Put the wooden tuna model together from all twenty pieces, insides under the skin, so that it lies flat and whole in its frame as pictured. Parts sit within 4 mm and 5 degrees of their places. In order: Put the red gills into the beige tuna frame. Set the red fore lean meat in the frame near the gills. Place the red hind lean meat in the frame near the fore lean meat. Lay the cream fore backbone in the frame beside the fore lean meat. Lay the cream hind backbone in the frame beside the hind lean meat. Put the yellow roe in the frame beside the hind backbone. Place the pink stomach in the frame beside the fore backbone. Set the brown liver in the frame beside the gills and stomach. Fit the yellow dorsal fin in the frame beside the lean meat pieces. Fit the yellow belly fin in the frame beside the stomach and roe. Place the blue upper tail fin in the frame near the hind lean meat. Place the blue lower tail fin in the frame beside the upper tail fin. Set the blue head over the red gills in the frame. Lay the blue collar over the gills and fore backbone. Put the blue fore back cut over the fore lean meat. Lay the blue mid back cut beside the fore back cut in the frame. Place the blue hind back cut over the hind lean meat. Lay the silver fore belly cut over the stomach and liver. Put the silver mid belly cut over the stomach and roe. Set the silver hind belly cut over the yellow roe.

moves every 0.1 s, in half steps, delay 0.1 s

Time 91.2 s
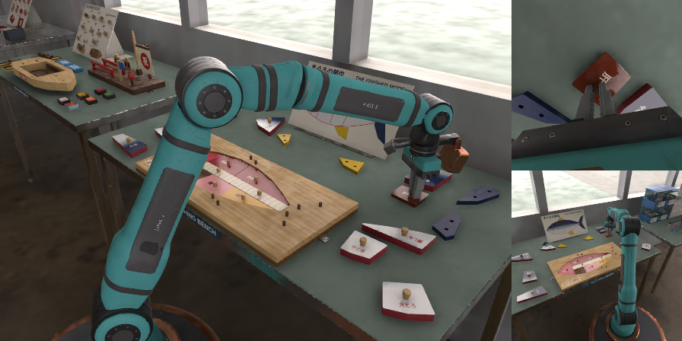C530 R602662495500600500484500599011

R486436503
R469442506
R435458513500502500500
R402468519
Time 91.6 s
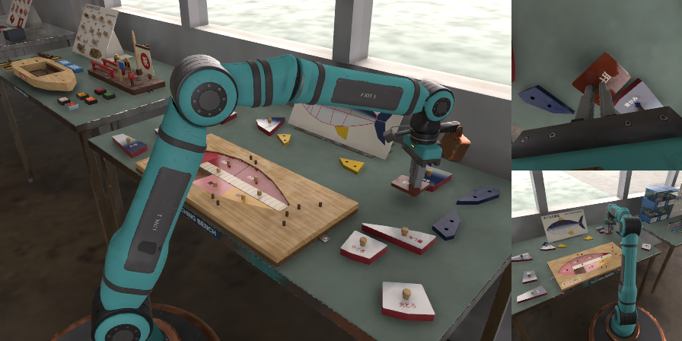C530 R599653496500600500484500599011

R366480527500504500500
R345486531500504500500
R330492535500504500500
R325494536500504500500
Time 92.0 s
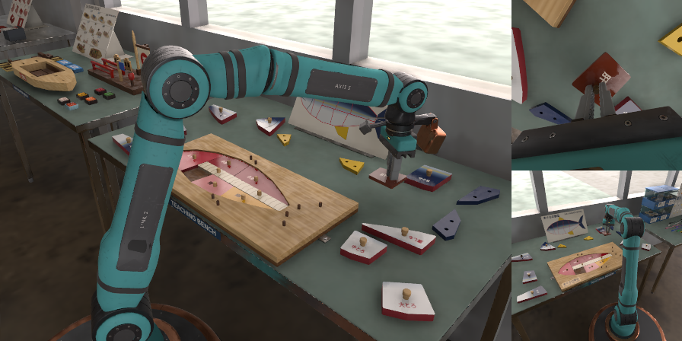C530 R583650499500600500485500599011

R323496537500506500500
R323498537
R324498535502506501500
R324498535
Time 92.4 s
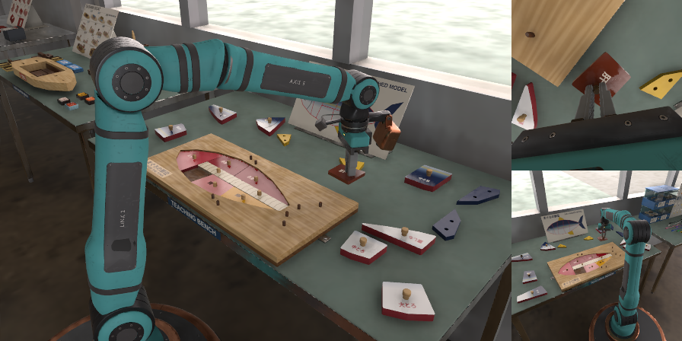C530 R553650506501600499488501599011

R324496535501506503500
R323496537
R323496537499506502500
R323496537
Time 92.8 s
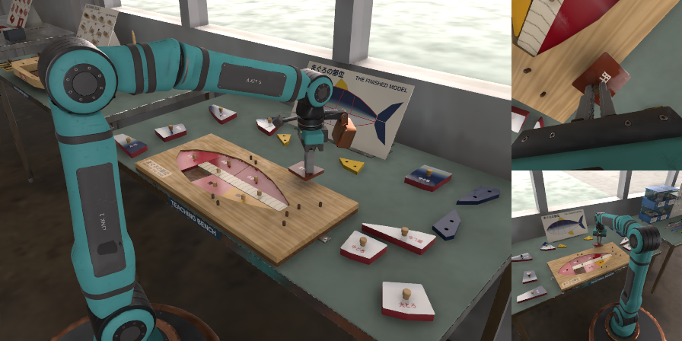C530 R525650511500600500491500600011

R323498537502504501500
R325498536502504501500
R325498536502506501500
R325496536
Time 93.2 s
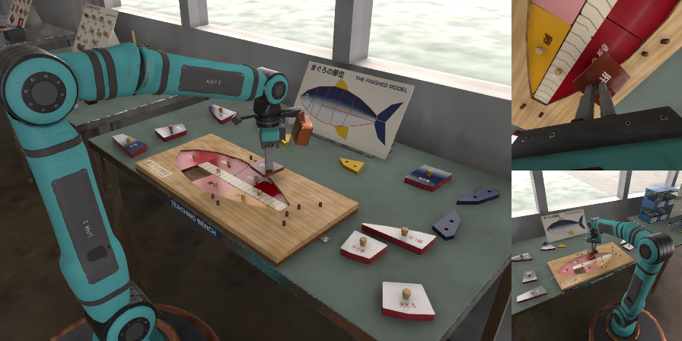C530 R501650516501600500493500600011

R323496537501506503500
R325498536
R337504534501504503500
R354512530501504503500
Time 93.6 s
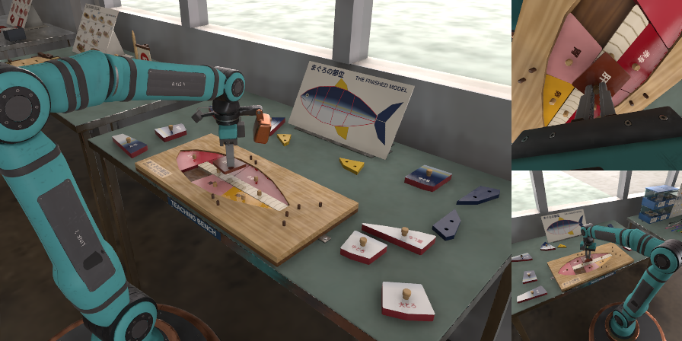C530 R474650522501600500496500600011

R388516523
R419518515
R454516511
R478514506
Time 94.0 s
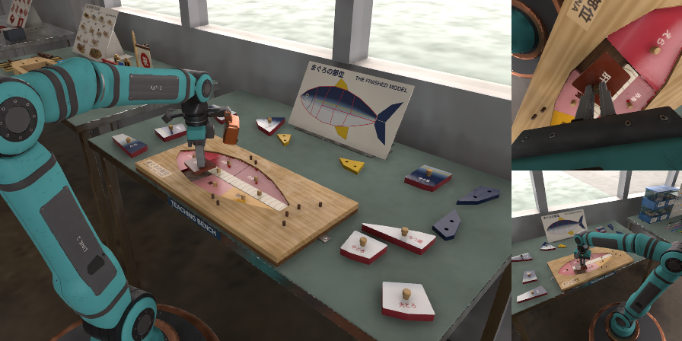C530 R455652526500600500498500600011

hold
hold
R498500499
hold
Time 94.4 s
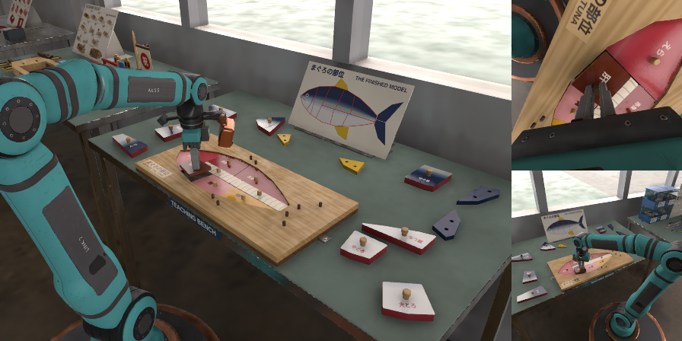C530 R452654527500600500498500600011

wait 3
R501498498
hold
hold
R501502498
R501506498
R501510498501502498500
R501512498
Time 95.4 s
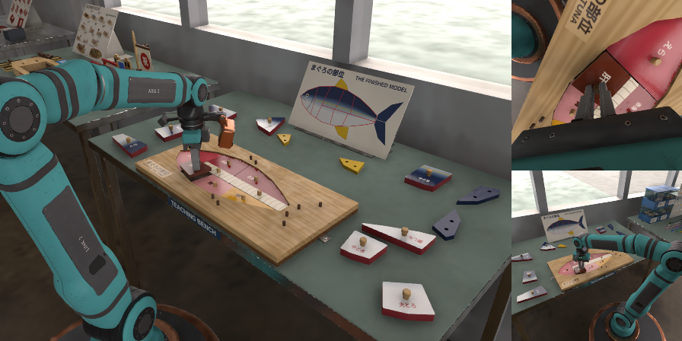C530 R452655527500600500498500600011

R498512499
R498514499500500500500
R498514499
R499514497
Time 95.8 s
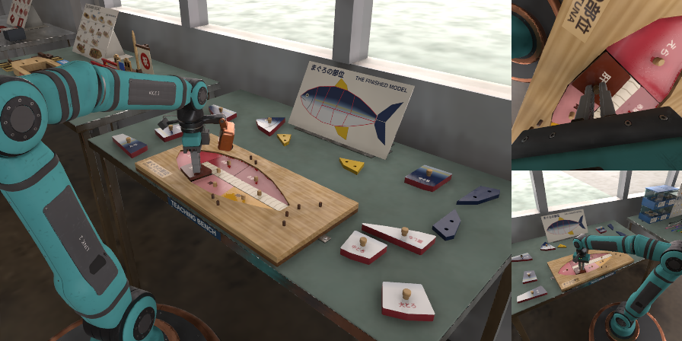C530 R452658527500600500498500600011

R499514497
R499512497
R499510497
R499506497
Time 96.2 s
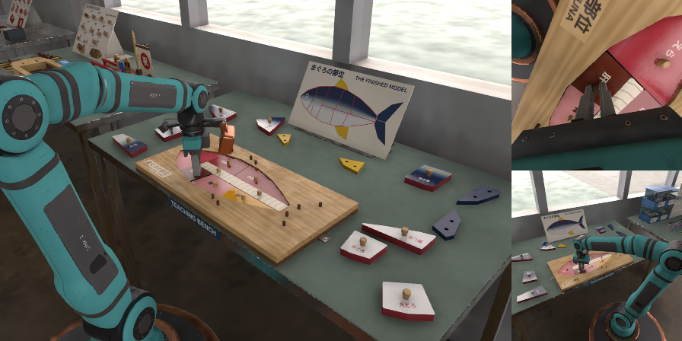C530 R452660527500600500498500600011

R499504497
hold
hold
R498500499500500500517
hold
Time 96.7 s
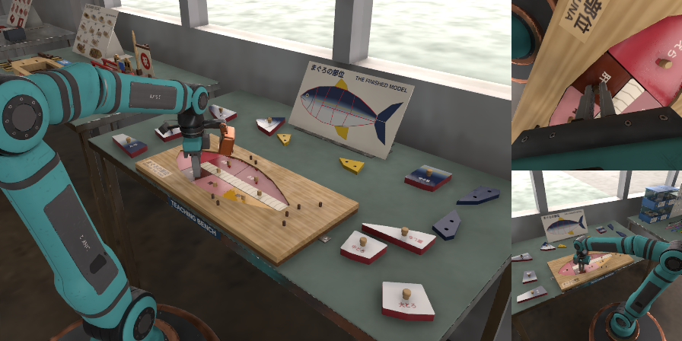C530 R452661527500600500498500600011

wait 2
R501496498
R501482498
R502466501
R508454508500504500500
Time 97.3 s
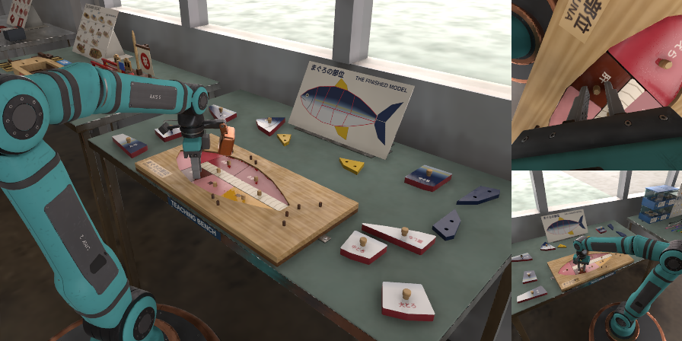C530 R452660527500600500498500600028

R522452520500512500531
R544462543500526500500
R568472569500538500500
R592482594500552500500
